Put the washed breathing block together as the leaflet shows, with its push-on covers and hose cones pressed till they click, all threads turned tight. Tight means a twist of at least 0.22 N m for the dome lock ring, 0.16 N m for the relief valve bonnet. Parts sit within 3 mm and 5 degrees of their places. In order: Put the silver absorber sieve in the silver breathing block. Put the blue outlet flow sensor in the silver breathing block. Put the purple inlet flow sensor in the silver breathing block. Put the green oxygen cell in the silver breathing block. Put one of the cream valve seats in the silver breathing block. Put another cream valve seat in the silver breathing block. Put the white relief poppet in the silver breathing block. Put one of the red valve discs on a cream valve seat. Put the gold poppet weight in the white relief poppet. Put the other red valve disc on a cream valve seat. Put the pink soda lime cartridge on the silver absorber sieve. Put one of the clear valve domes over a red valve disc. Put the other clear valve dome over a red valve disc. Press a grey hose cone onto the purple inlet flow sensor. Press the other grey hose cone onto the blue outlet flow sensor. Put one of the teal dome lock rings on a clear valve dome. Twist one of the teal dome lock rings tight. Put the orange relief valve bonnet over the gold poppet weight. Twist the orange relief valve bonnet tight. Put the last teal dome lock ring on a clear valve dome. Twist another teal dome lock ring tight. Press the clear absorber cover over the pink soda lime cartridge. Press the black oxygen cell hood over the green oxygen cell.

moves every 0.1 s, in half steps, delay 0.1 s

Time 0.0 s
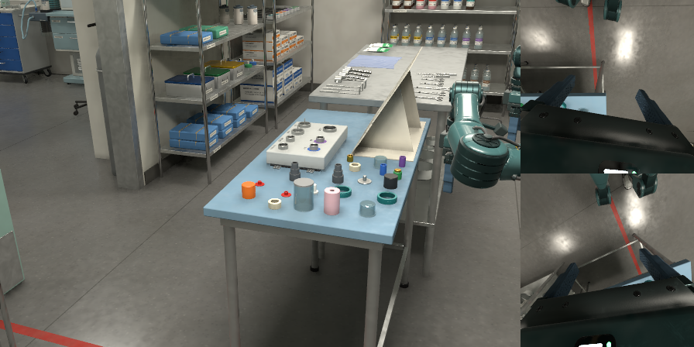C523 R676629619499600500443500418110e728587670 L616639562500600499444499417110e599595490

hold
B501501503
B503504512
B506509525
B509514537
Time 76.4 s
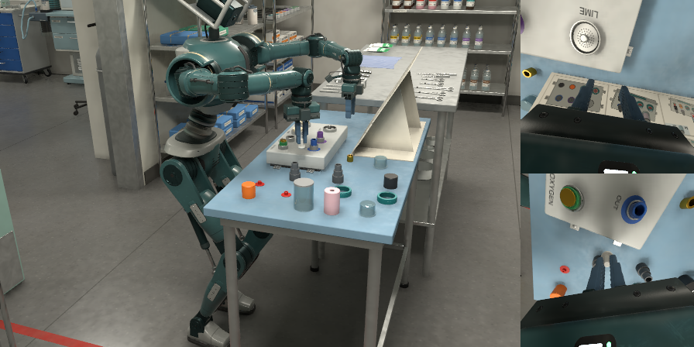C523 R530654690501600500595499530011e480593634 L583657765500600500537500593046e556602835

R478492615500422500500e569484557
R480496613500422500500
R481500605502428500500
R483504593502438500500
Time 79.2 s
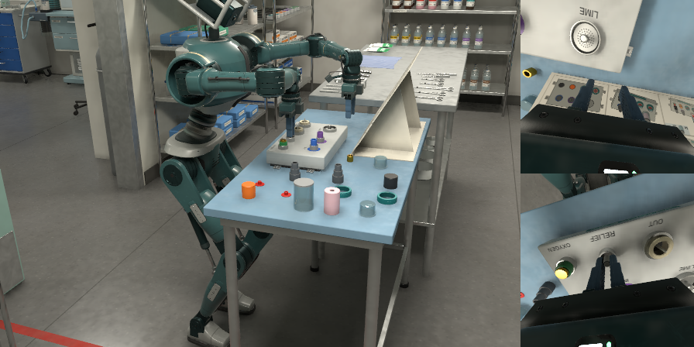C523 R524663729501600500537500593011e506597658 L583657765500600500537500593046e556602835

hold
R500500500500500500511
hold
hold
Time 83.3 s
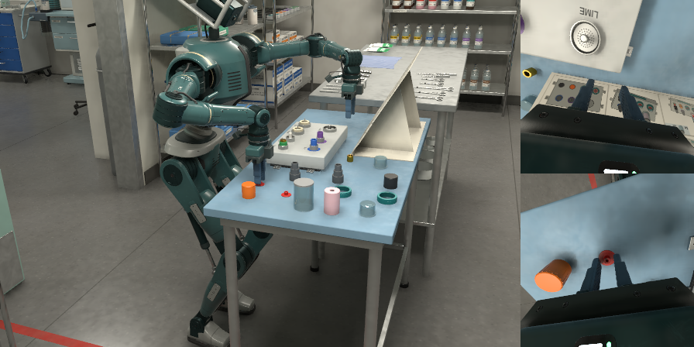C523 R495679665501600500537499593024e436606623 L583657765500600500537500593046e556602835

hold
hold
R500500500500500500485
hold
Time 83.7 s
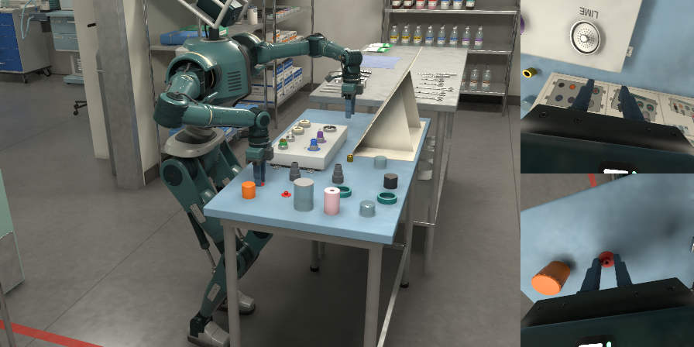C523 R495680665501600500538499593024e436606623 L583657765500600500537500593046e556602835

hold
hold
hold
hold
R500478502500500500497
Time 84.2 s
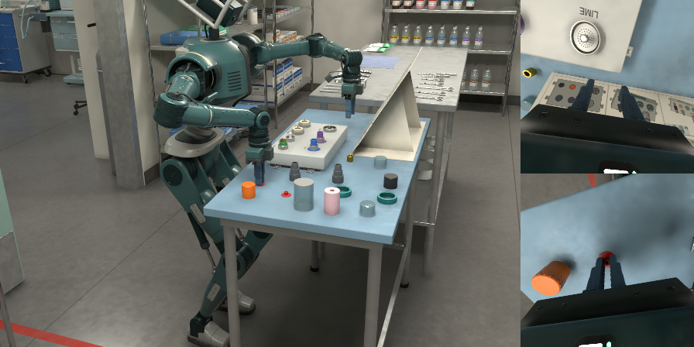C523 R495680665501600500538499593011e437606623 L583657765500600500537500593046e556602835

R504456506500498500500
R511440523500494500500
R520430545500488500500
R529432567500484500500e576472502
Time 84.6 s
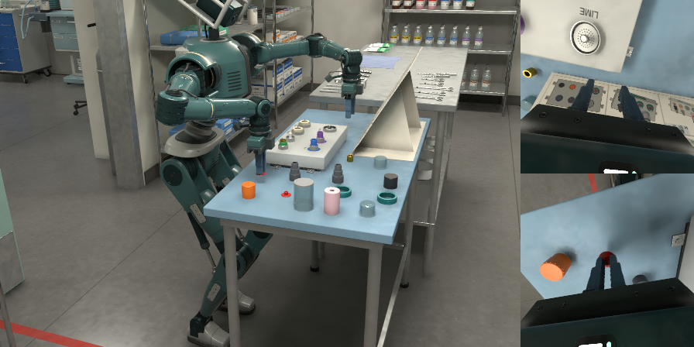C523 R497670668501600500534499594011e437604623 L583657765500600500537500593046e556602835

R536442586500482500500e608466511
R539454596500482500500e625468524
R541462600500484500500e626474534
R543470602502484500500e624474548
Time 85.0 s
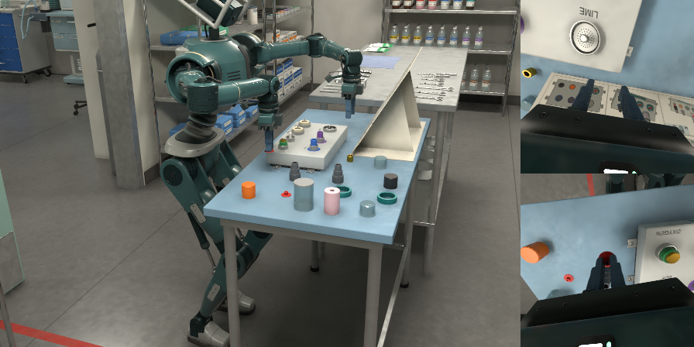C523 R505658687501600500522500598011e459598625 L583657765500600500537500593046e556601835

R541476602502482500500e617478560
R541482604502482500500e609480567
R543486606502482500500
R543488604500484500500
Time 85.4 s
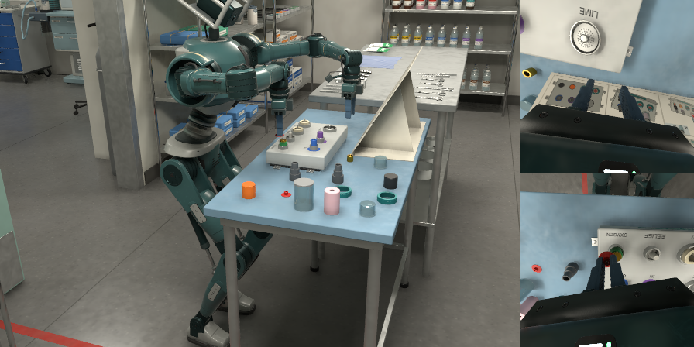C523 R515653709501600500509500600011e486593638 L583657765500600500537500593046e556602835

R541492604500484500500
R543496606502482498500
R543500604502482498500
R539504594502484498500e550502593
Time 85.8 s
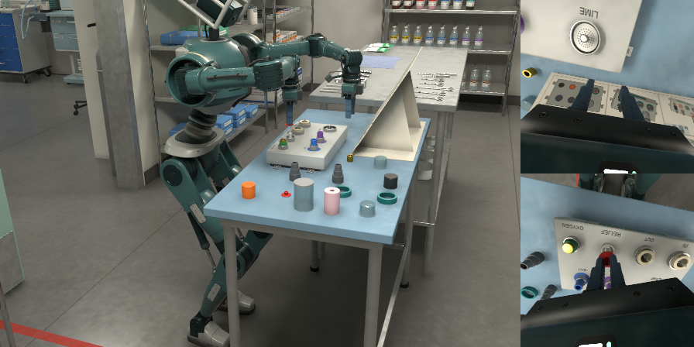C523 R524652732500600500495500600011e505591658 L583657765500600500537500593046e556602835

R534508584500486498500e536500578
R527510563500490498500
R520512543
R511516521502498500500
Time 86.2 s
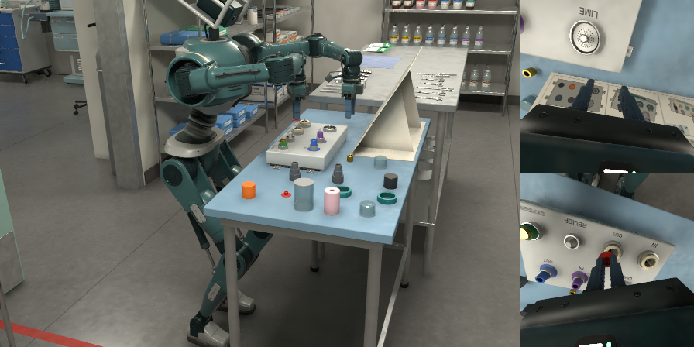C523 R531653749501600499487501599011e514592676 L583657765500600500537500593046e556602835

R504518506
R502514500
hold
R500502500
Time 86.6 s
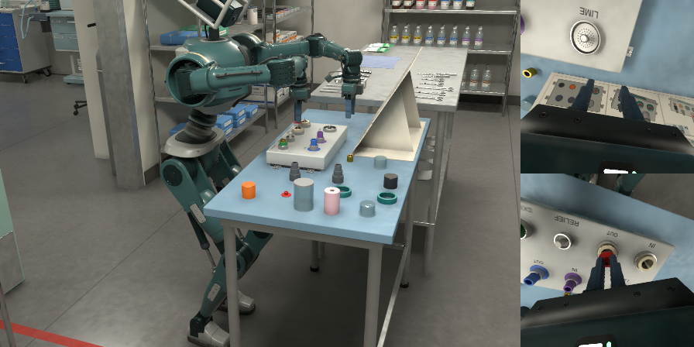C523 R532656750500600500486500599011e515594679 L583657765500600500537500593046e556602835

hold
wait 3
R500502500
R502506500
R502510500
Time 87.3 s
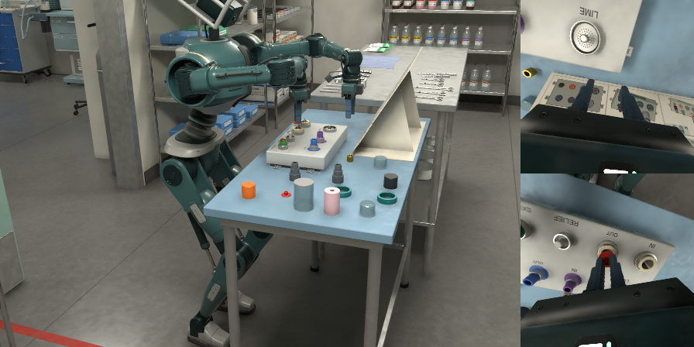C523 R532657750501600500486500599011e515594679 L583657765500600500537500593046e556602835

R500510500
R500510500
R500510500
R500510500
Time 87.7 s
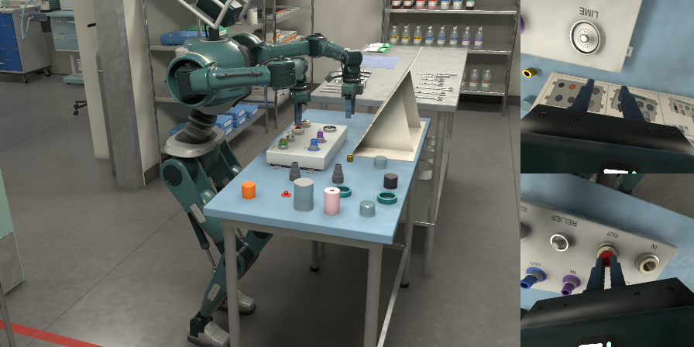C523 R533659750501600500486500599011e515595679 L583657765500600500537500593046e556602835

R500510500
R500510500
R500508500
R500506500
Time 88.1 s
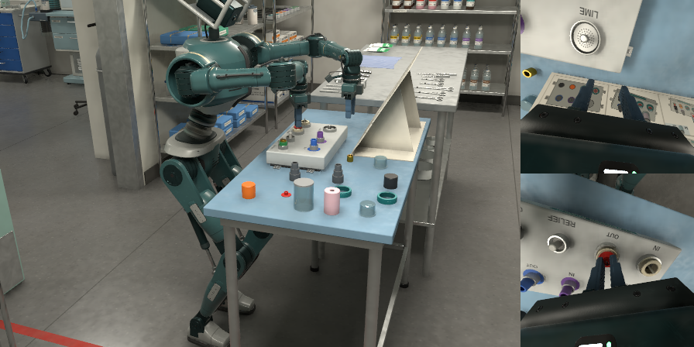C523 R533661750501600500486500599011e516597679 L583657765500600500537500593046e556602835

hold
hold
hold
R500500500500500500511 L497502480500498500500
L494504458500494500500
